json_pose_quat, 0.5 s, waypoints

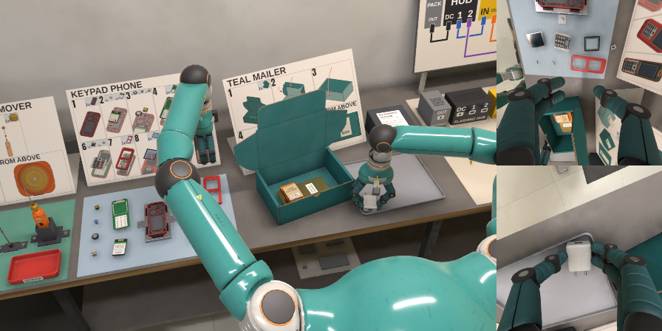R 496 -140 31, 1 3 -100, 33 95 3, 34, tips 0 -26 145, 12 25 147, -12 25 147. L 648 285 188, -1 0 -100, 100 -2 -1, 42, tips 0 30 145, 12 -29 146, -12 -29 146. Base. Camera -371 311 1096, 72 -9 -69, -19 -98 -6
{"right": {"position": [0.496, -0.140, 0.031], "rotation": [0.002, 0.165, 0.986, 0.016], "gripper": 0.034, "thumb": [0.000, -0.026, 0.145], "index": [0.012, 0.025, 0.147], "middle": [-0.012, 0.025, 0.147]}, "left": {"position": [0.648, 0.285, 0.188], "rotation": [0.005, -0.713, -0.701, 0.001], "gripper": 0.042, "thumb": [0.000, 0.030, 0.145], "index": [0.012, -0.029, 0.146], "middle": [-0.012, -0.029, 0.146]}, "base": [0.000, 0.000, 0.000]}

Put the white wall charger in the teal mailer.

{"right": {"position": [0.496, -0.140, 0.059], "gripper": 0.019, "thumb": [0.000, -0.014, 0.142], "index": [0.012, 0.016, 0.145], "middle": [-0.012, 0.015, 0.145]}, "left": {"gripper": 0.043}}
